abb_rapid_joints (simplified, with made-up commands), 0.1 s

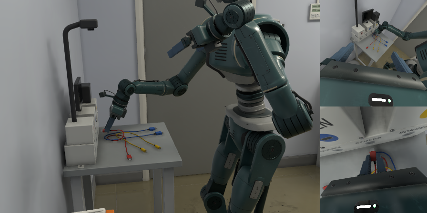R joints 30 20 -34 87 18 -78 33, 566 -181 51, 47 -1 -88, -2 -100 0, 16. L joints 10 57 44 131 -62 93 -10, 315 280 447, 45 -74 -50, -84 -54 3, 110. Torso joints 484. Base. Camera 554 1237 576, -15 -94 -29, -99 17 -2
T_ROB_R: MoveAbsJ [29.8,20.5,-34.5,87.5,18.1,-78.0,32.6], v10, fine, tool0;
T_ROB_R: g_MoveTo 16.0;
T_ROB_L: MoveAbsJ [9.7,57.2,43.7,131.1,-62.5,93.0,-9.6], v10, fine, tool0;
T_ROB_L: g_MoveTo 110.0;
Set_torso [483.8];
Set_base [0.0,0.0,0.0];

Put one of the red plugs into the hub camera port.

T_ROB_R: MoveAbsJ [30.5,20.0,-34.6,86.2,18.1,-77.7,32.3], v60, fine, tool0;
T_ROB_R: g_MoveTo 0.5;
Set_base [0.0,-0.1,0.0];
